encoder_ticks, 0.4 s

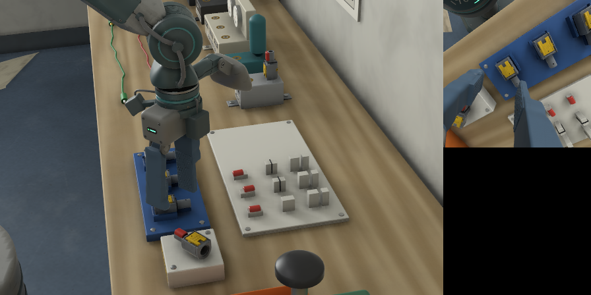R joints -11 11 122 0 48 48, 441 81 64, 0 0 -100, 61 79 0, 54. Torso joints 19. Base. Camera 525 -846 681, -2 86 -51, 100 0 -5
1922,2170,3432,2048,2592,2599,54,19,0,0,2048

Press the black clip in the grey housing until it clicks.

1922,2182,3418,2044,2593,2214,54,19,0,0,2048
